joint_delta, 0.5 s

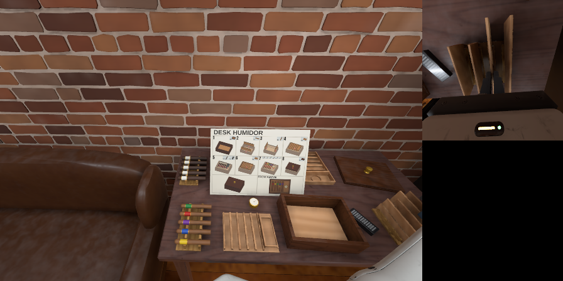R joints 44 52 67 -1 62 -60, 544 -476 85, -1 0 -100, 27 -96 0, 5. Torso joints 445. Base. Camera 6 175 707, 74 22 -64, 29 -96 0

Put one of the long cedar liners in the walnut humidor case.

R495446479500573487496 B500500500
